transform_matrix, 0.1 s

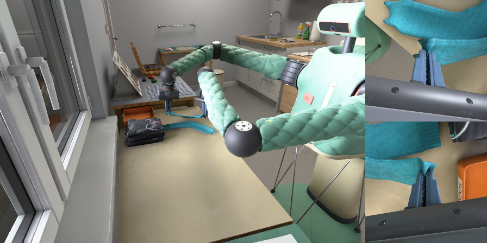R 758 -400 80, 8 0 -100, 100 2 8, 3. L 571 -294 81, 0 1 -100, 55 -84 0, 3. Base. Camera 936 738 577, -20 -87 -45, -97 24 -4
right matrix: -0.016 0.997 0.082 0.758 1.000 0.017 -0.004 -0.400 -0.005 0.081 -0.997 0.080; gripper: 0.003
left matrix: 0.837 0.547 0.000 0.571 0.547 -0.837 0.005 -0.294 0.003 -0.005 -1.000 0.081; gripper: 0.003
base: 0.000 0.000 0.000

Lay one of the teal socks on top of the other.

right matrix: -0.025 0.995 0.098 0.756 1.000 0.026 -0.006 -0.378 -0.009 0.097 -0.995 0.076; gripper: 0.001
left matrix: 0.834 0.552 -0.003 0.569 0.552 -0.834 0.003 -0.273 -0.001 -0.004 -1.000 0.076; gripper: 0.000
